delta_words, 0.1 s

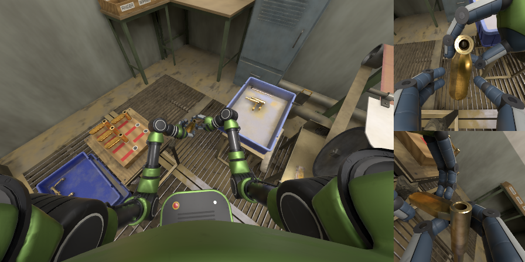R -25 663 491, -85 28 44, 8 -77 63, 0, tips 0 -3 141, 12 -1 142, -12 -1 142. L -47 684 444, 40 67 62, 73 18 -66, 52, tips 0 35 146, 12 -34 146, -12 -34 147. Base. Head -4 58. Camera 1283, 0 85 53, 100 0 0

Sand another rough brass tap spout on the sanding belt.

R up 1 tipaway 0t500521486i500486492m500486492 L right 0 open 1t500500500i500500500m500500500 B500500500 E500500
